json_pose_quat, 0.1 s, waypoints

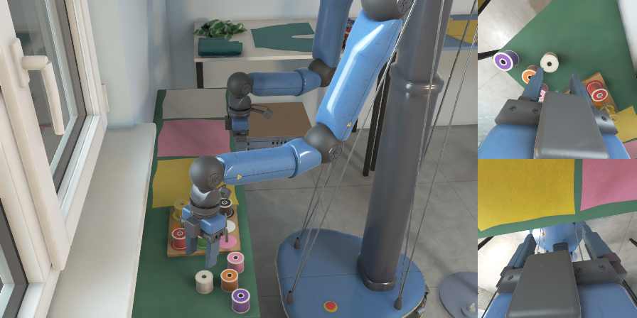R 386 -52 816, 0 0 -100, 0 -100 0, 94. L 512 439 835, 10 10 -99, 70 -71 0, 54. Base. Camera 480 1312 1682, -5 -83 -55, -100 7 0
{"right": {"position": [0.386, -0.052, 0.816], "rotation": [0.000, -1.000, 0.000, 0.000], "gripper": 0.094}, "left": {"position": [0.512, 0.439, 0.835], "rotation": [0.027, -0.923, -0.378, -0.065], "gripper": 0.054}, "base": [0.000, 0.000, 0.000]}

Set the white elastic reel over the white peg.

{"left": {"position": [0.508, 0.459, 0.800], "rotation": [0.028, -0.926, -0.372, -0.066]}}
